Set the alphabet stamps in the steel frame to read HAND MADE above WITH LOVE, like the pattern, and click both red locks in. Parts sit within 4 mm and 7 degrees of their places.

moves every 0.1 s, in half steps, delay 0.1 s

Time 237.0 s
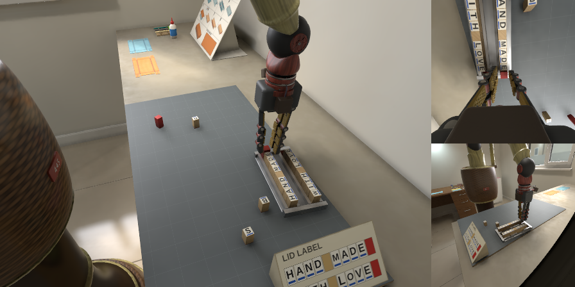C541 R533612380497600499403497478028e473459359

R497484499
R494468500
R472448512500494500500
R443442524500488500500
R414454539499484498500
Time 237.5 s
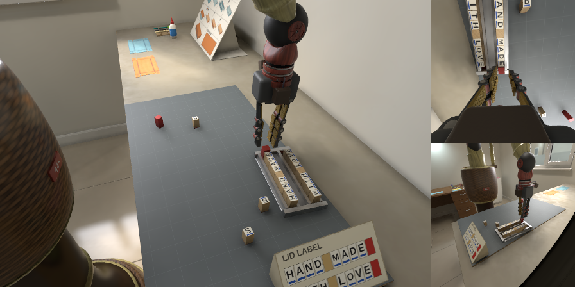C541 R530605382497600499403497475028e471454360

R396472547500482500500
R385490553500478500500
R388494554500476500500
R387498552500476500500
R387498552503474501500
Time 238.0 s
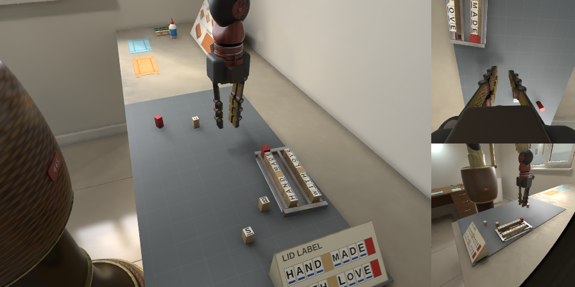C541 R504601395499600498409498458028e457441369

R386498555503474501500
R385496553503474501500
R388496554502476499500
R387498552502476499500
R389502554501478502500
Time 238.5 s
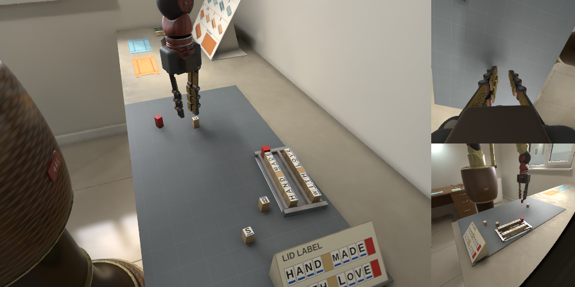C541 R476600409500600499420500440028e443436380

R396506549501480502500
R415514542503484501500
R437520531503488501500
R463522515
R483516506
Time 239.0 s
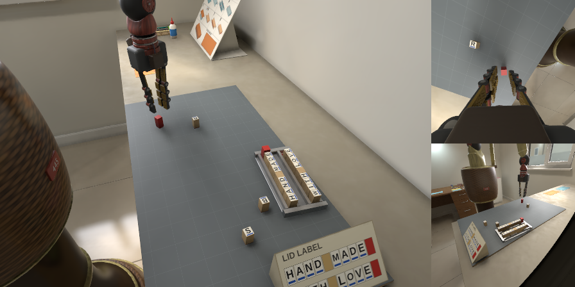C541 R454605420501600499430500428028e430437391

R496508499503498501500
hold
hold
hold
hold
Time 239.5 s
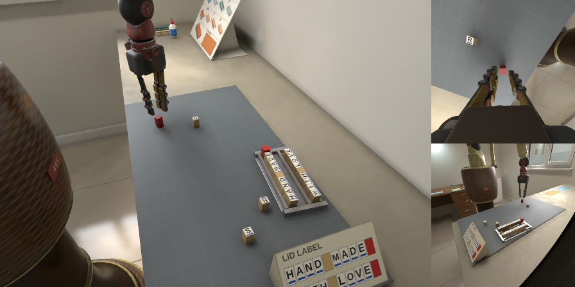C541 R453606420500600500431500428028e430438392

R498504501
R498510501500502500500
R498518501
R497520499
R497522497
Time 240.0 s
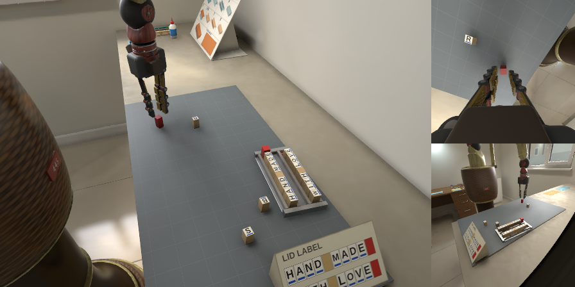C541 R453609421500600500430500428028e431440393

R499516496500500500480
R499510498
R499506496
R497502497
hold
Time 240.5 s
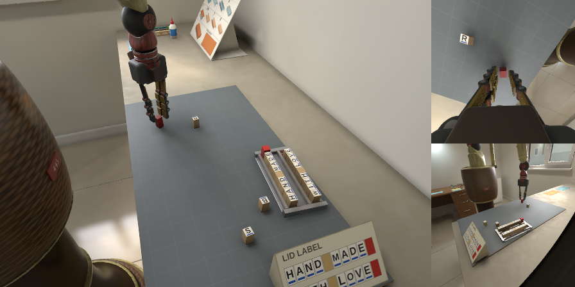C541 R453613421500600500430500428027e432444395

hold
hold
R499498498
hold
hold
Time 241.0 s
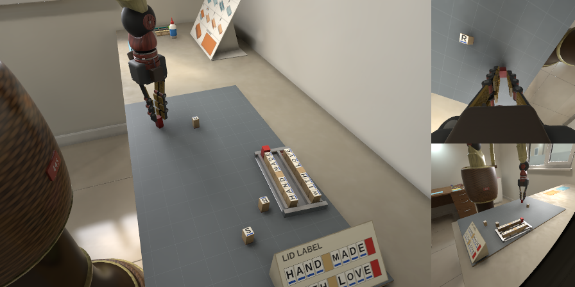C541 R453613421500600500430500428017e432444395

hold
hold
R499482498
R499462498
R503432497
R512412492500504500500
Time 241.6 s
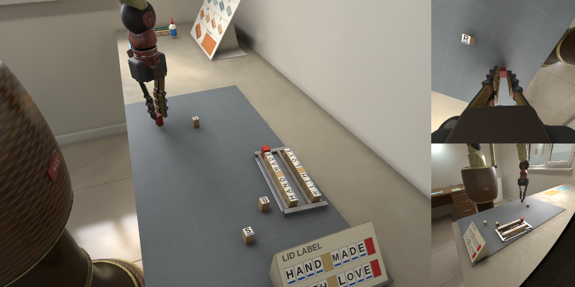C541 R453611421500600500430500428017e431442394

R548416479500508500500
R585436464498514501500
R613464452497518503500
R625480452498522501500
R628492449498522501500
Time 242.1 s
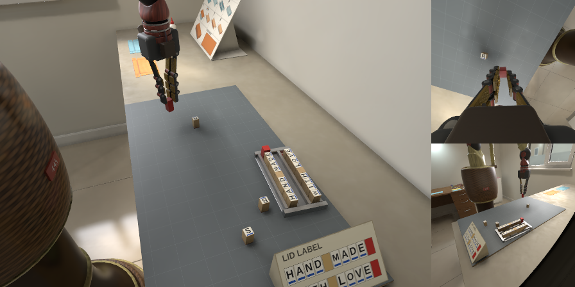C541 R468594415499600500424500435017e435430382

R626494449497524499500
R626496448497524499500
R626496448497524499500
R628498447499524498500
R628498447499524498500
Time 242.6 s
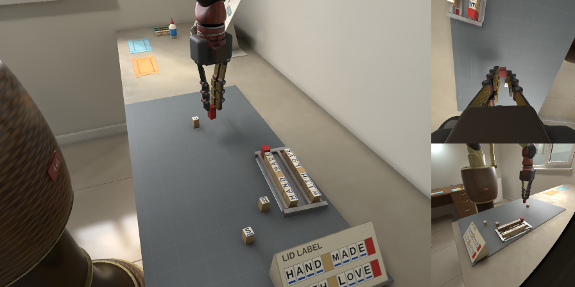C541 R500593403497600499413497451017e452436372

R628498447499524498500
R626500449497522499500
R623506451497520499500
R613514454499518498500
R591526462499516498500
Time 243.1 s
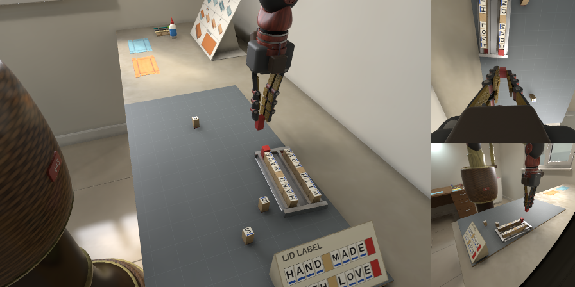C541 R532594390496600499405496469017e467447363

R564532471499512498500
R535530484
R514520493501504497500
R501508497
hold
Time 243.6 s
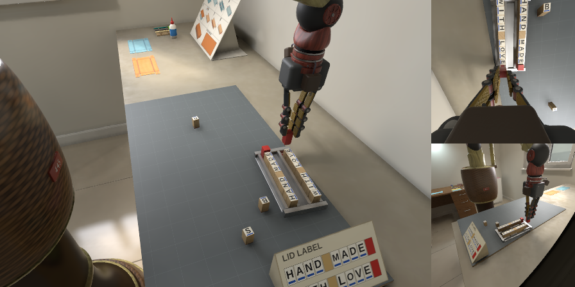C541 R547601384496600499403496478017e475459360

hold
R497498499
hold
hold
R499506498
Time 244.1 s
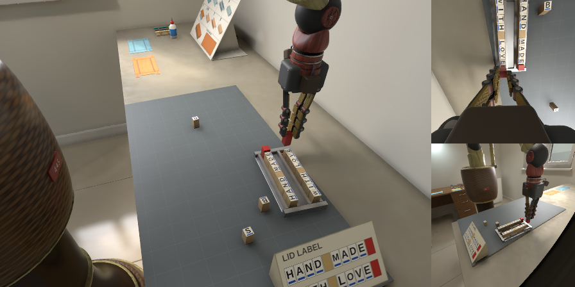C541 R546602384497600499402497478017e475460360

R499518496
R498526494
R499526496
R499522496
R499516496
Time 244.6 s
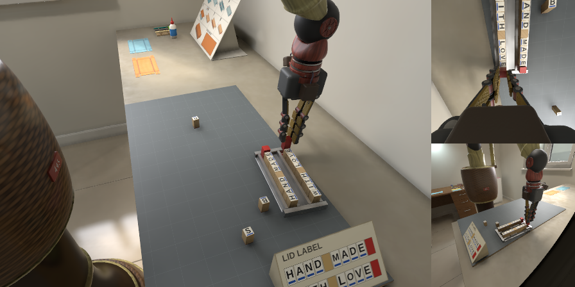C541 R547607384496600499402496478017e476464360

R497514497
R497514497
R497512499
R499508498
hold
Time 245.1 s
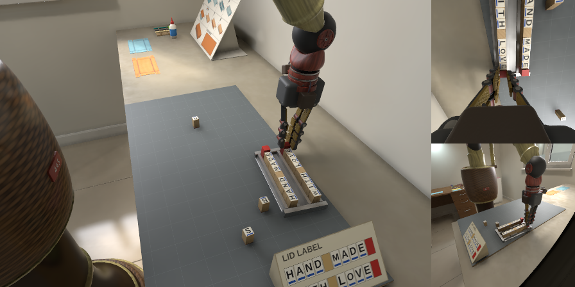C541 R546612383497600499402496478017e477467360

hold
R499506498
R499510498
R499514498
R499518498
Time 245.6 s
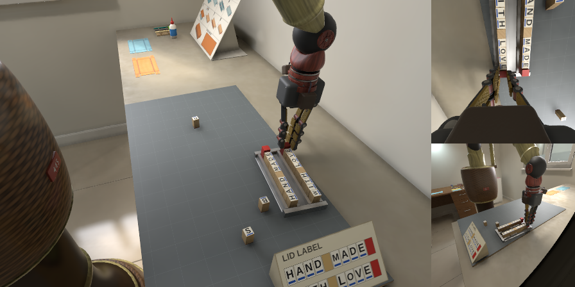C541 R547612384496600499402496478017e478468360

hold
hold
R499508496
R499502496
R499500496
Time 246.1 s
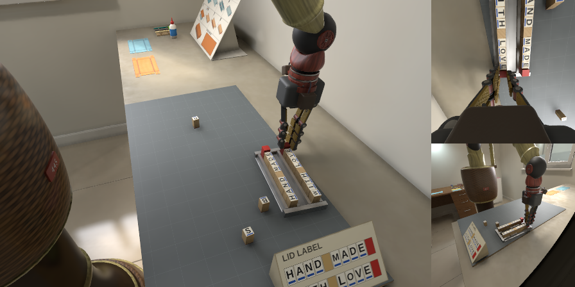C541 R546612384496600499402496478017e478469361

hold
hold
R499496498
R499494498
R499492498
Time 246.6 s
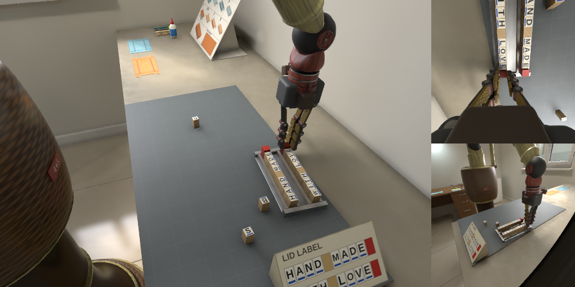C541 R546612384496600499402496478017e478468360

hold
hold
R499494498500498500511
R499496498
hold
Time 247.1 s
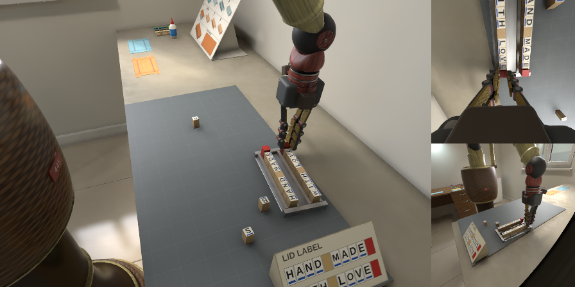C541 R546612384496600499403496478017e477467360

hold
hold
R497498497
hold
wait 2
R497480497
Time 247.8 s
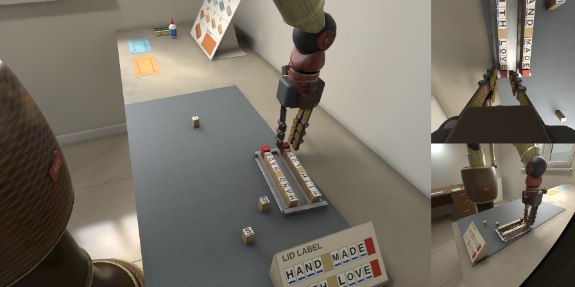C541 R547612384496600499403496477028e477468360

R497462492
R497434473
R494420447501500497500
R494418415
R491432391501500497500
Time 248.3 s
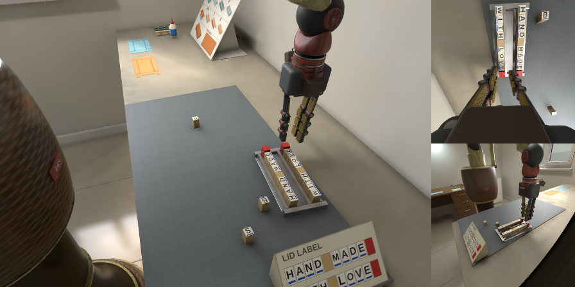C541 R546597375498600500403498477028e474453354

R493448377
R493458377499500498500
R493468394
R493474413
R494484441
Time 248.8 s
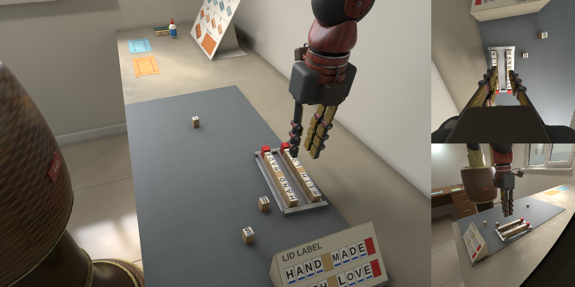C541 R545588349500600501403500477028e471443341

R496488463
R497494484
hold
hold
hold
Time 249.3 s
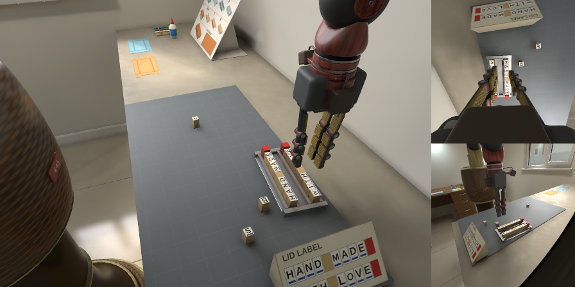C541 R544587342500600500403500477028e470441336

hold
hold
hold
hold
hold
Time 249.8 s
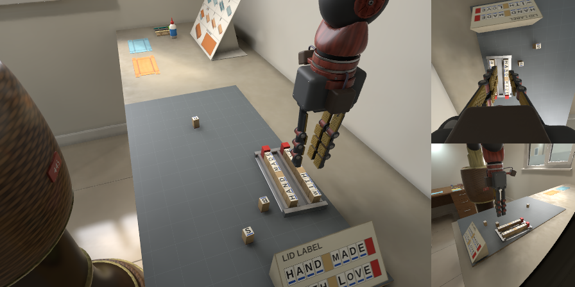C541 R544587342500600500403500477028e470441336

hold
hold
hold
hold
hold
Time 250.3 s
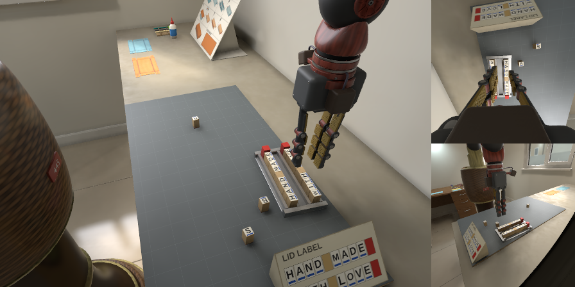C541 R544587342500600500403500477028e470441336

done
